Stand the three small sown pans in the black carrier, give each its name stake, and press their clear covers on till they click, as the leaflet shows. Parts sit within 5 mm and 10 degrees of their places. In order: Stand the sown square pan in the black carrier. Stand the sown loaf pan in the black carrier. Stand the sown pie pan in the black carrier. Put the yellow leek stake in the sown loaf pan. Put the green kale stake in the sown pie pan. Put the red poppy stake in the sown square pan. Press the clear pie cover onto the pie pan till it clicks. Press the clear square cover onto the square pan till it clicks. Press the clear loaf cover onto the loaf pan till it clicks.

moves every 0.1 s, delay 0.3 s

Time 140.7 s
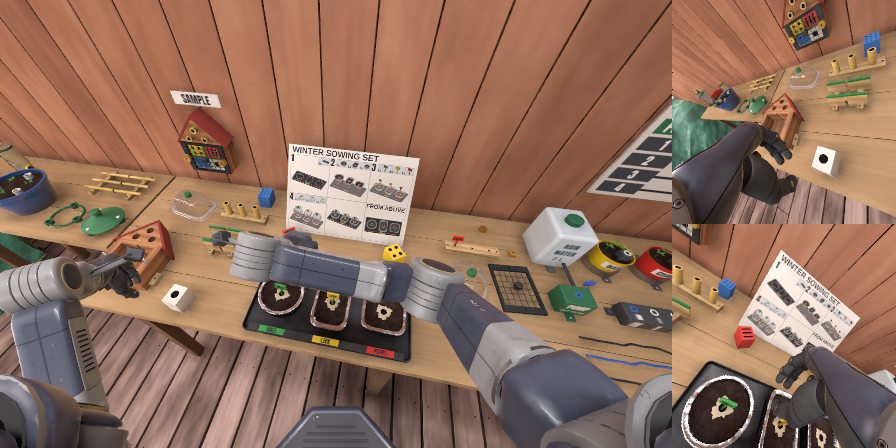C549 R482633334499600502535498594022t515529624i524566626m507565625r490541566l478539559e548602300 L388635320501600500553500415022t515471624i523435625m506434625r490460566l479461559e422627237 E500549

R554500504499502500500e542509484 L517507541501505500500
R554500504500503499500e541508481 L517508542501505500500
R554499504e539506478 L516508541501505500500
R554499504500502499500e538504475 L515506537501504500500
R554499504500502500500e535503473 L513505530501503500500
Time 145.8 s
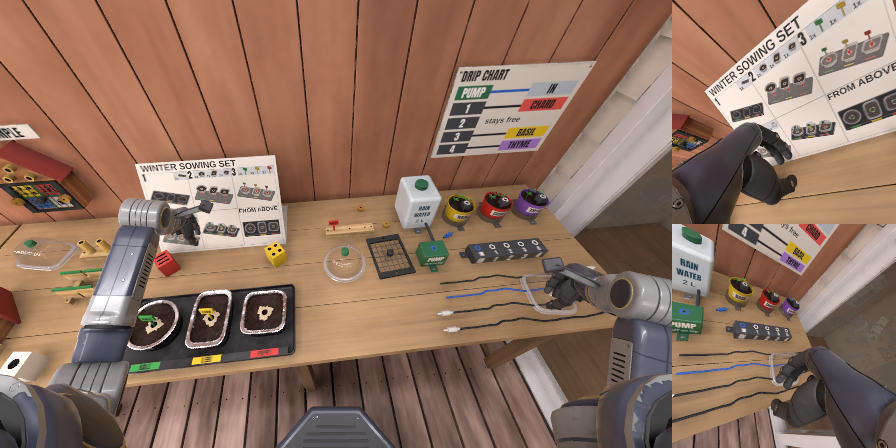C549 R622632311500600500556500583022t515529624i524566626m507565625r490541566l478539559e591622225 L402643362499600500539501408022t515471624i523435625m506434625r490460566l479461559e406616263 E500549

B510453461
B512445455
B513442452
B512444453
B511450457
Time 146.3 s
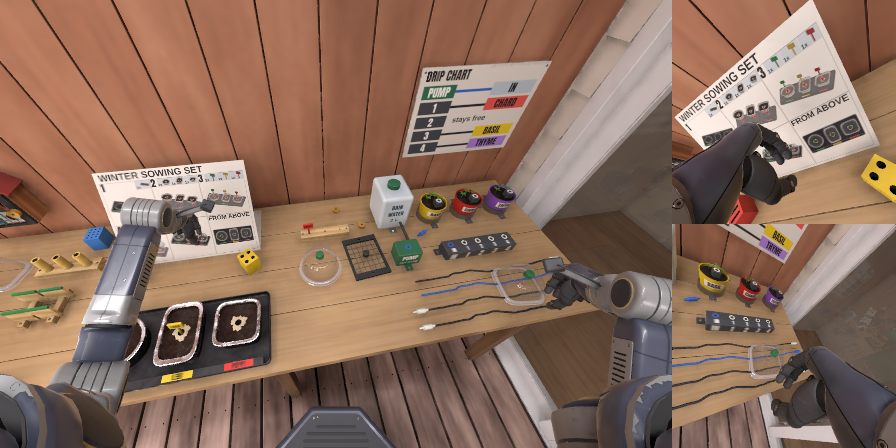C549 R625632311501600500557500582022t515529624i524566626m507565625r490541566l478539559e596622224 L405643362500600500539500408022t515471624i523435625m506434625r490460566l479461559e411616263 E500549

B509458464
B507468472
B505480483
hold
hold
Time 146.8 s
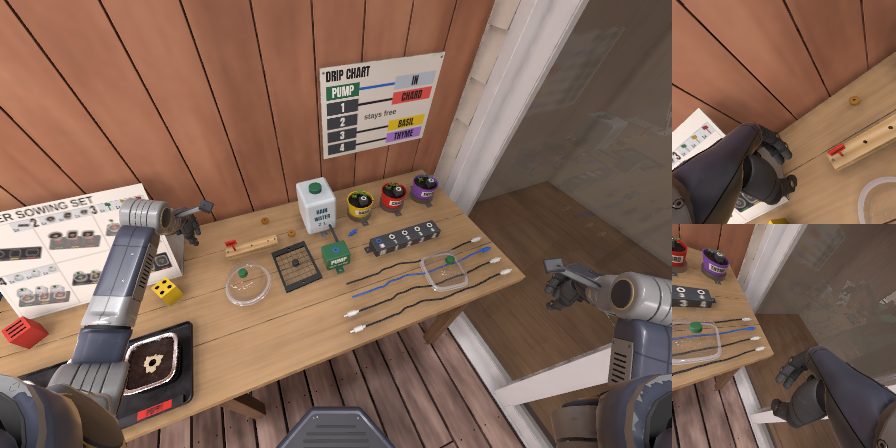C549 R623632310500600500556500583022t515529624i524566626m507565625r490541566l478539559e592622224 L403643361500600500539500408022t515471624i523435625m506434625r490460566l479461559e407616262 E500549

hold
hold
hold
hold
hold
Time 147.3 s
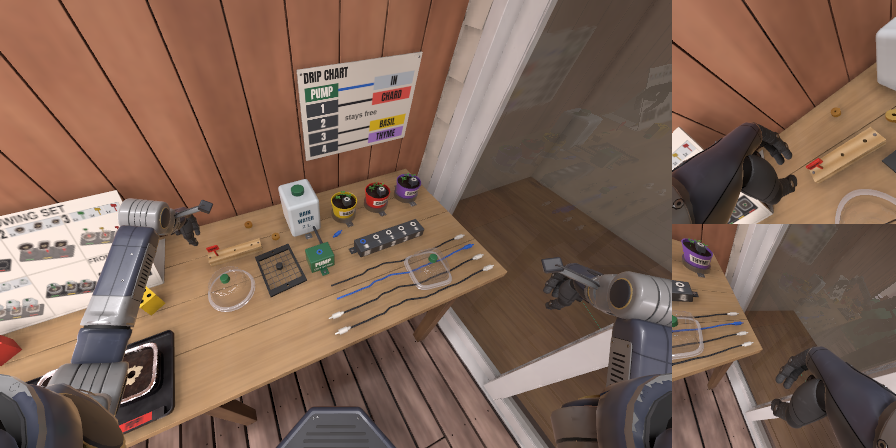C549 R623632310500600500556500583022t515529624i524566626m507565625r490541566l478539559e594622224 L403643362500600500539500408022t515471624i523435625m506434625r490460566l479461559e409616262 E500549

hold
hold
L504510505500501500500
L509520511
L511526513500501500500
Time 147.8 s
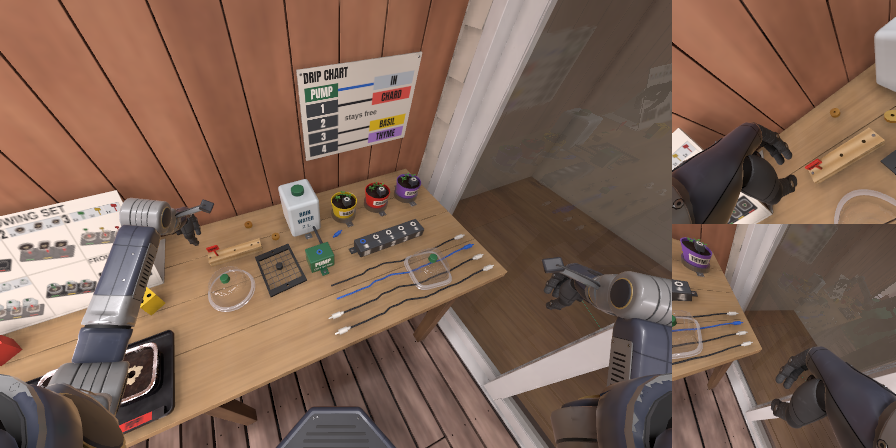C549 R623632311500600500556500583022t515529624i524566626m507565625r490541566l478539559e593622224 L403643362500600500539500408022t515471624i523435625m506434625r490460566l479461559e408616262 E500549

L509528511500501500500
L505526505
L501522500
L499517498
L500513498
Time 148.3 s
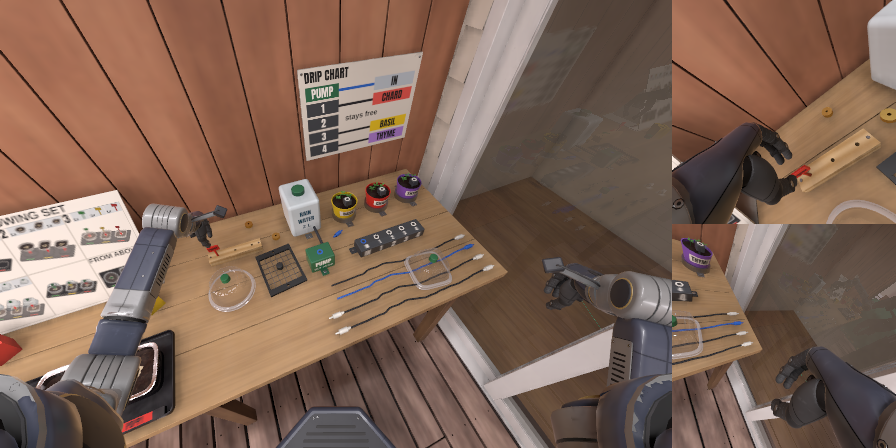C549 R623632310500600500556500583022t515529624i524566626m507565625r490541566l478539559e593622224 L407654367500600499537500407022t515471624i523435625m506434625r490460566l479461559e412617265 E500549

L500507499
hold
hold
L500499499
Lt500496500i500504500m500504500
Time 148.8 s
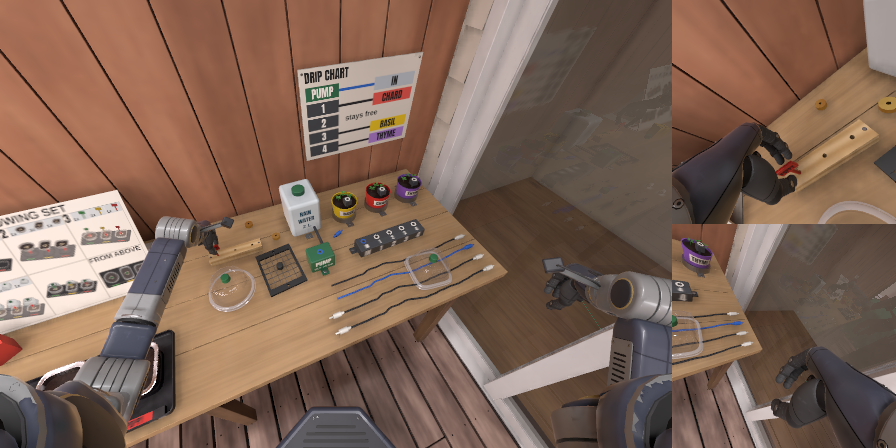C549 R623632310500600500556500583022t515529624i524566626m507565625r490541566l478539559e593622224 L408663367500600500537500407022t515471624i523435625m506434625r490460566l479461559e414619265 E500549

Lt500495500i500505500
Li500505500m500505500
Lt500496500i500505500m500505500
Lt500496500i500505500m500505500
Li500505500m500505500
Lt500496500i500505500m500505500
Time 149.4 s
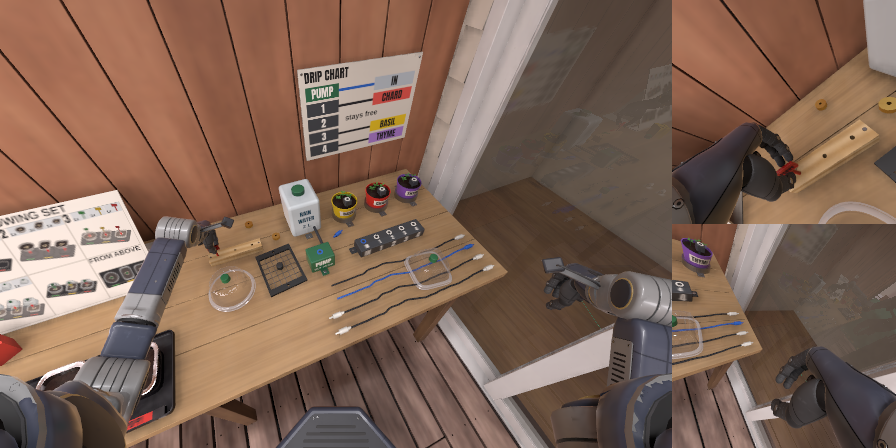C549 R623632310500600500556500583022t515529624i524566626m507565625r490541566l478539559e593622224 L408663367500600500537500407013t515467624i524439625m506439625r490460566l479461559e414619264 E500549

Lt500496500i500505500m500505500
Lt500498500i500505500m500505500
Lt500497499i499502499m500501499
Lt501490497i499504498m500503498r500500498l500500498
Lt501484494i498505497m499504496r500500497l501500497
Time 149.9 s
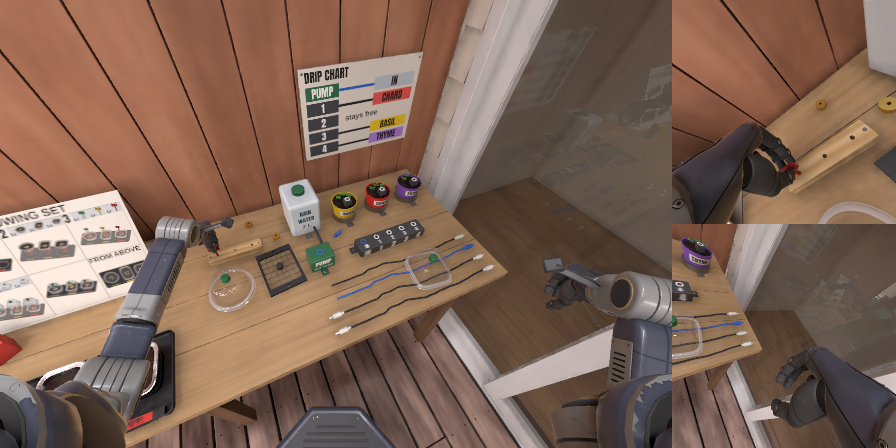C549 R623632310500600500556500583022t515529624i524566626m507565625r490541566l478539559e593622224 L408663367500600500537500407002t515463625i524446626m506446626r490460566l479461559e414619265 E500549

Lm499506497
Li498508497m499507497r500500497l501499497
Lr500500497
Ll500500498
Lr500500497l500500498
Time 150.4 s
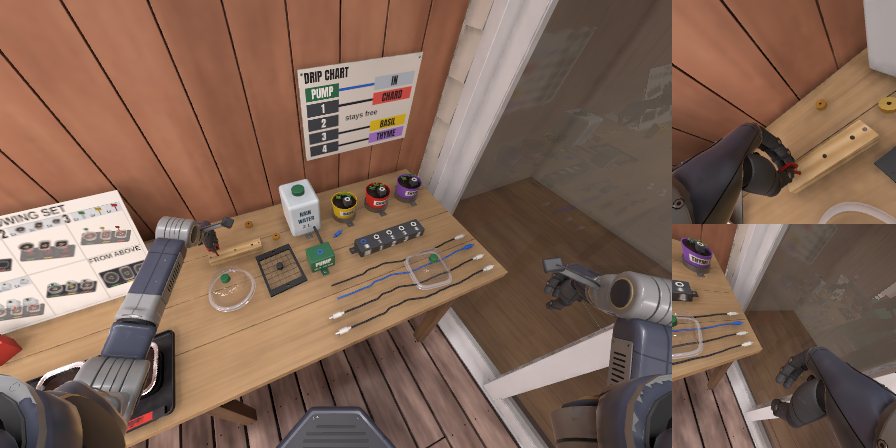C549 R623632310500600500556500583022t515529624i524566626m507565625r490541566l478539559e593622224 L408663367500600500537500407000t515461624i523446625m506446625r490460563l479461557e414619264 E500549

hold
L500499499r500499497l500499498
L500495499
L500489499
L500484499r500499499l500499499e493495502
L500479499
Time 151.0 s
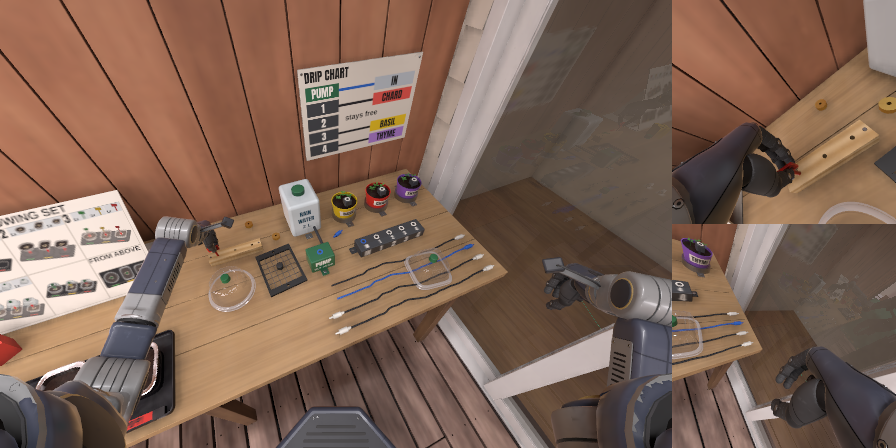C549 R623632310500600500556500583022t515529624i524566626m507565625r490541566l478539559e593622224 L408663367500600500537500407000t515462624i523447625m506446625r490460558l479460553e414619264 E500549

L499474498
L500469496500501499500r499499499l500499499
L503465487500504499500
L506465477500508500500
L509475467500511500500e496505478
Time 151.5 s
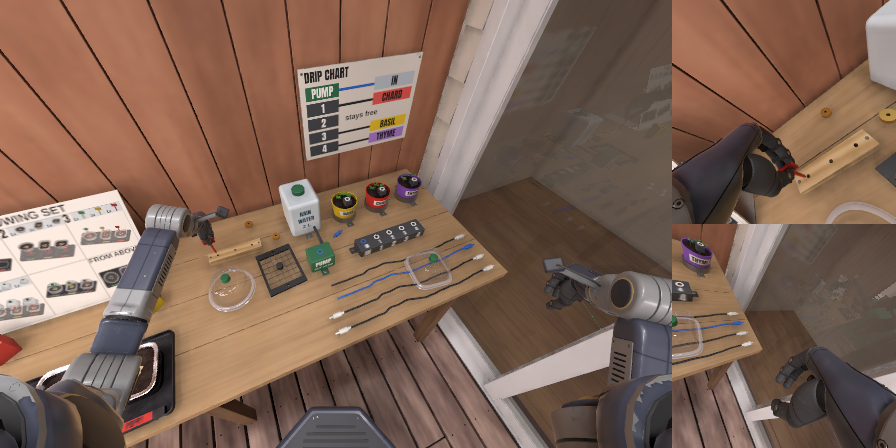C549 R623632310500600500556500583022t515529624i524566626m507565625r490541566l478539559e593622224 L408651367500600500537500407000t515462624i523447625m506446625r490459557l478459552e411616265 E500549

L511486459500513500500e501510470
L512494455500515500500
L512499455499515500500
L511501460499514499500
L509501467499512499500
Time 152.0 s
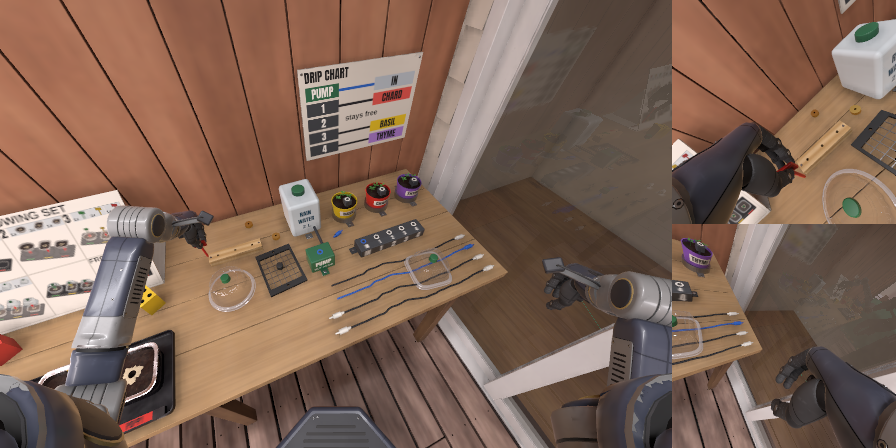C549 R623632310500600500557500583022t515529624i524566626m507565625r490541566l478539559e593622224 L412638351500600501520501402000t515462624i523447625m506446625r490458556l478458551e410619256 E500549

L506500480499507500500
L502500493
hold
hold
B500500501
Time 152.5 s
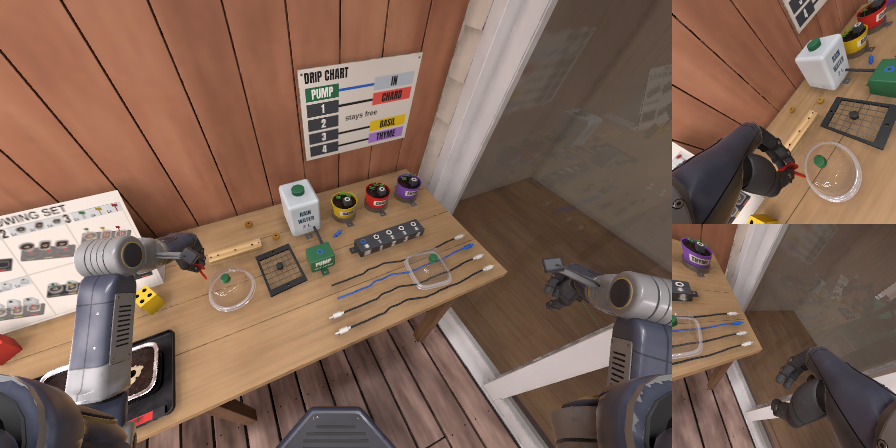C549 R623632311500600500556500583022t515529624i524566626m507565625r490541566l478539559e593622225 L416638335500600501500501400000t515462624i523447625m506446625r490458556l478458551e418625242 E500549

B498500509
B495499523
B491498539
B488497552
B486496561
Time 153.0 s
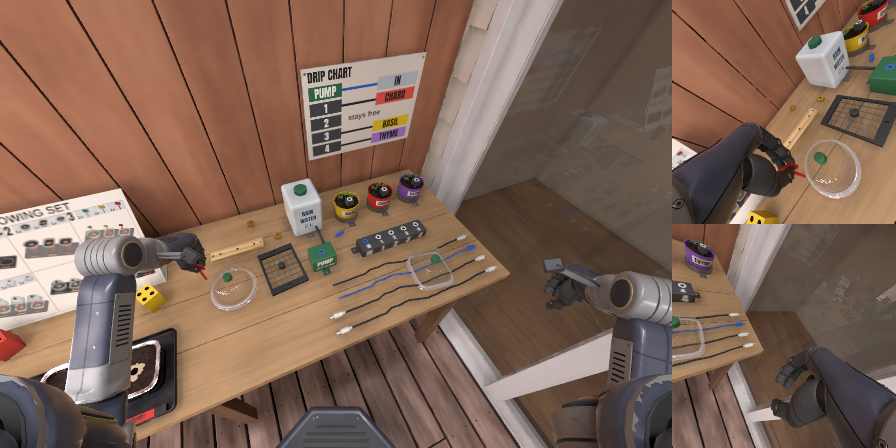C549 R623632310500600500557500583022t515529624i524566626m507565625r490541566l478539559e593622223 L416638335500600500500500400000t515462624i523447625m506446625r490458556l478458551e418625243 E500549

B486496566
B486496567
B486496564
B487496556
B490497544
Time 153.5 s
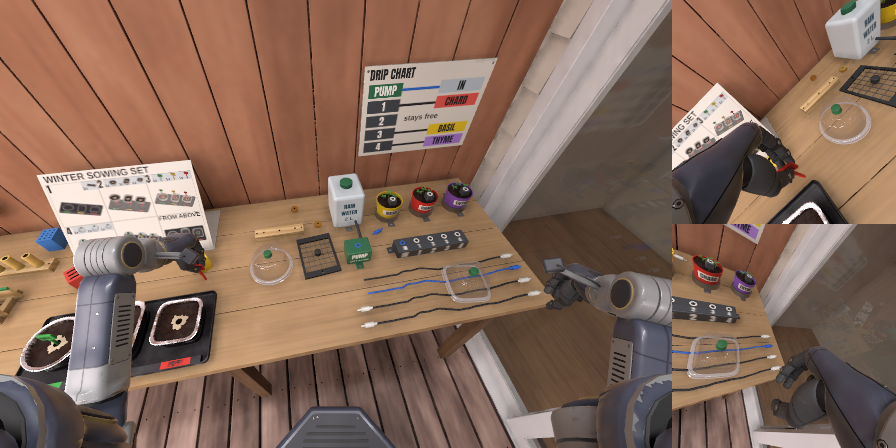C549 R623632311500600500556500583022t515529624i524566626m507565625r490541566l478539559e593622223 L416638335500600500500500400000t515462624i523447625m506446625r490458556l478458551e418625246 E500549

B494499530
B497500514
hold
hold
hold
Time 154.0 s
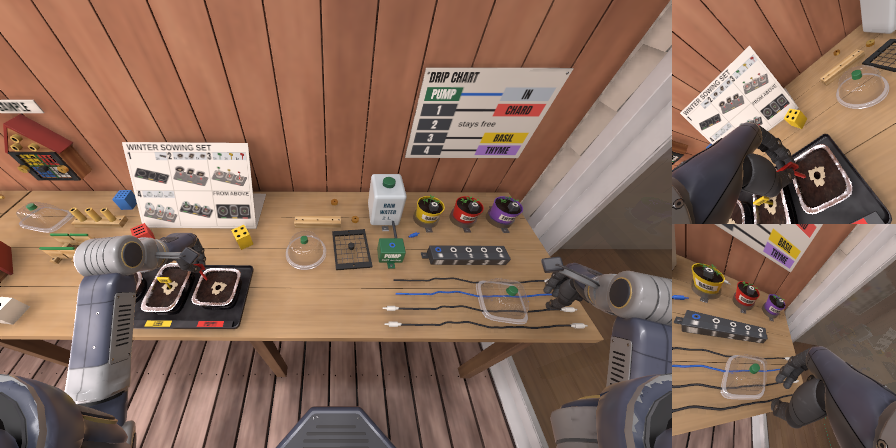C549 R623632311500600500556500583022t515529624i524566626m507565625r490541566l478539559e593622225 L416638336500600500500500400000t515462624i523447625m506446625r490458556l478458551e418625243 E500549

hold
hold
hold
hold
L503514502501500501500
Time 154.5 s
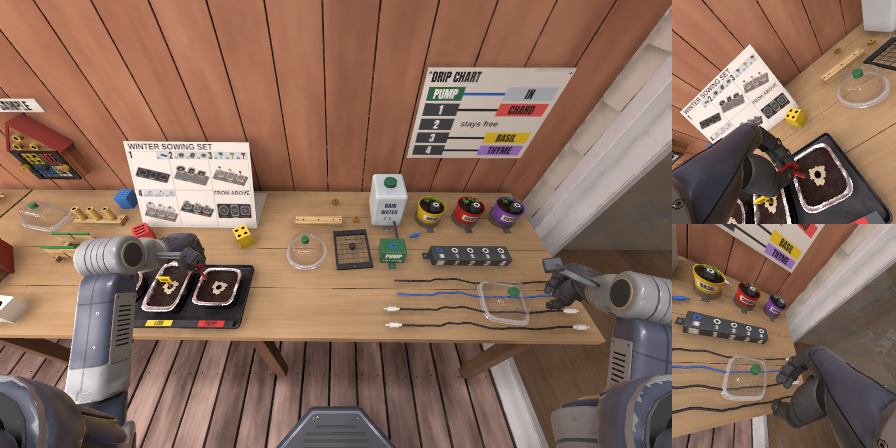C549 R623632311500600500557500582022t515529624i524566626m507565625r490541566l478539559e593622224 L416638335500600500500500400000t515462624i523447625m506446625r490458556l478458551e418625242 E500549

L506528504501500503500
L507533503501500503500
L506532503502500502500
L504528501
L501522500
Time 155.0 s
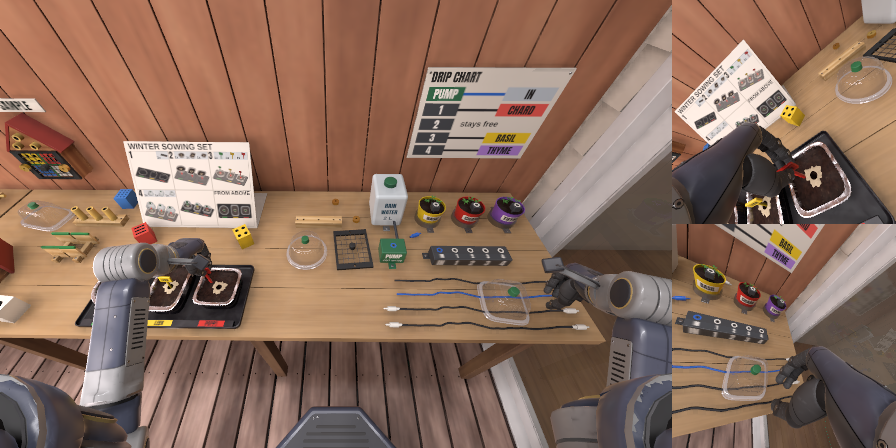C549 R623632311500600500556500583022t515529624i524566626m507565625r490541566l478539559e593622224 L418646337498600501500501400000t515462624i523447625m506446625r490458556l478458551e422627241 E500549

L499517499
L499513499
L500508499
hold
hold
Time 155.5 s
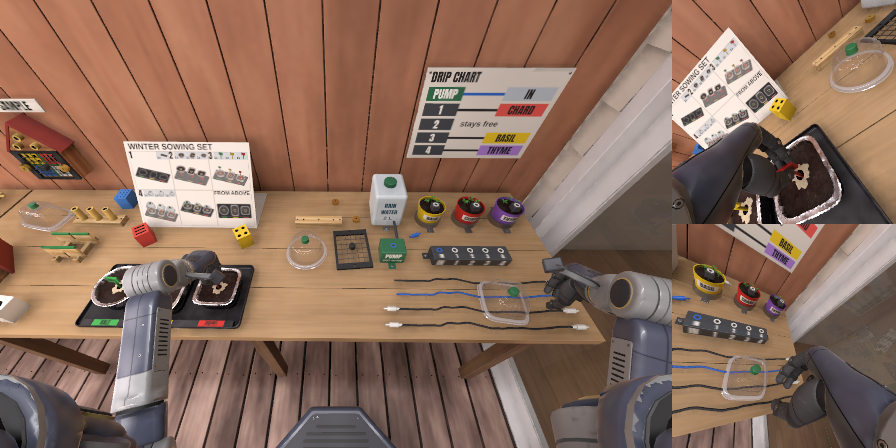C549 R623632311500600500556500583022t515529624i524566626m507565625r490541566l478539559e593622224 L419660337497600502500502400000t515462624i523447625m506446625r490458556l478458551e432631238 E500549

Lt501493498i499504499m500504498
Lt501500500i500501500m500501500
Lt500502500i500498500m500498500
Lt500502500i500497500m500497500
Lt500503500i500496500m500496500
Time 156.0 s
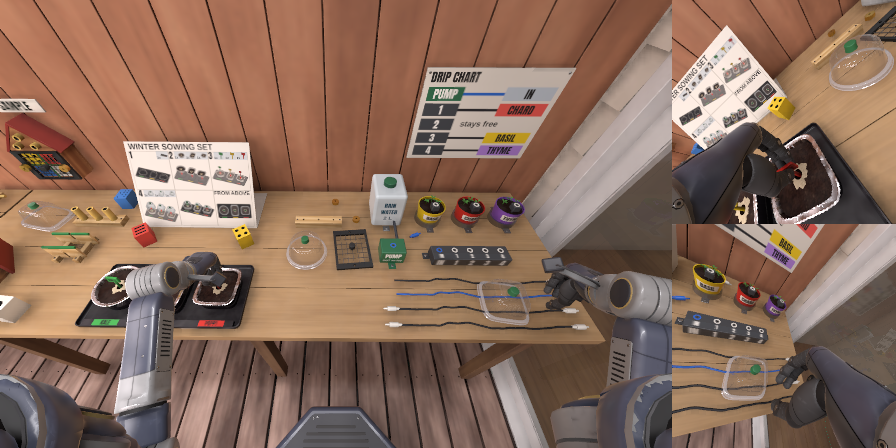C549 R623632311500600500556500583022t515529624i524566626m507565625r490541566l478539559e593622225 L419661338496600502500502400001t515462624i523446626m506446625r490458556l478458551e433631238 E500549

Lt500508500i500491500m500491500r500501502l500501501
Lt500516500i500483500m500484500r501503503l501502504
Lt500513500m500485500r500501506l500501503
Ll501502505
Lr500500503l500500503
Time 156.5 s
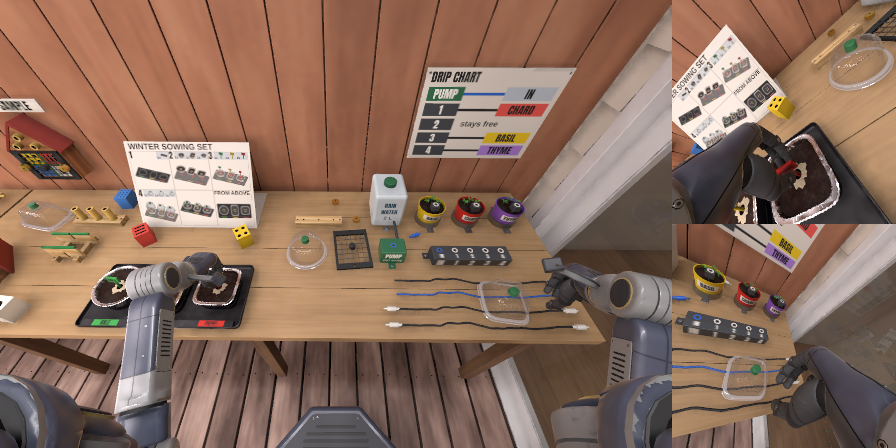C549 R623632311500600500556500583022t515529624i524566626m507565625r490541566l478539559e593622224 L419661337496600502500502400010t515467624i523442626m506441625r490458556l478458551e433631237 E500549

Lr500500502l500500503
Lr500500502l500500502
Lr500500502
Lr500500502
Lr500500502l501500501
hold
